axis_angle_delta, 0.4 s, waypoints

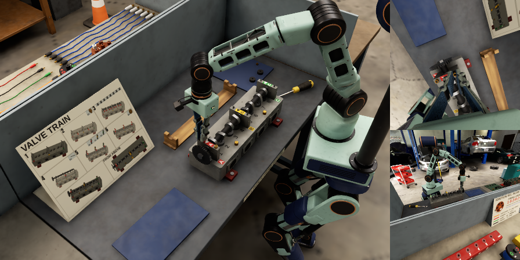R 452 241 174, -1 0 -100, 90 -44 -1, 9. Base. Camera 159 1109 1140, 24 -65 -72, -94 -34 0

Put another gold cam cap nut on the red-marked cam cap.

position: 0.1 -0.1 0.4; rotation: -0.03 -0.01 -1.00 10.4; gripper: 0.0
base: 0.0 0.0 0.0
